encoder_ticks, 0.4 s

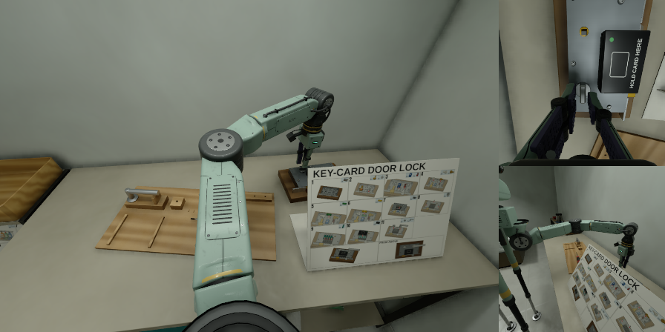R joints -8 97 89 68 -97 -93 24, 794 -281 863, 1 -1 -100, -100 -10 -1, 17. Torso joints 618. Base. Camera 240 -9 1355, 74 -8 -66, -10 -99 0
1955,3157,3065,2826,948,992,2323,17,618,0,0,2048

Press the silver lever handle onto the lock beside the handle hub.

1879,3197,3028,2881,915,952,2351,32,618,0,0,2048
